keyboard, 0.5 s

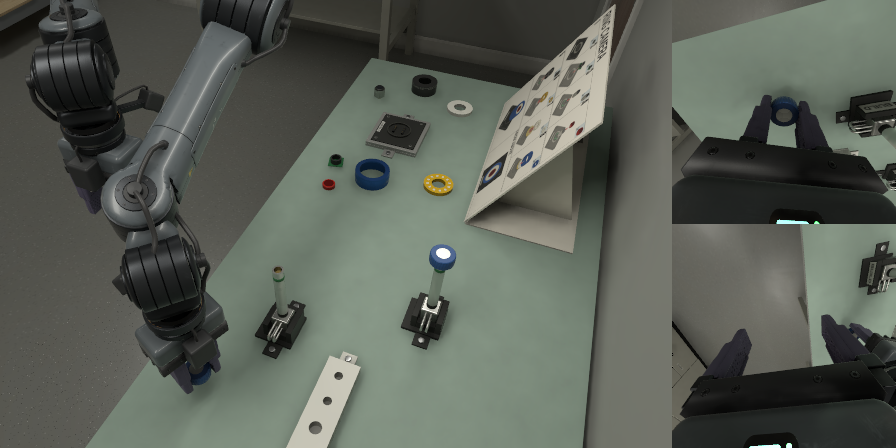R -285 516 524, 0 100 0, 92 0 -38, 94. L -183 652 358, 0 100 0, 71 0 71, 34. Base. Camera 1563, 0 72 70, 100 0 0

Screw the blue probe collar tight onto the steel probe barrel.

L> d31 r84 w28 q38 x10
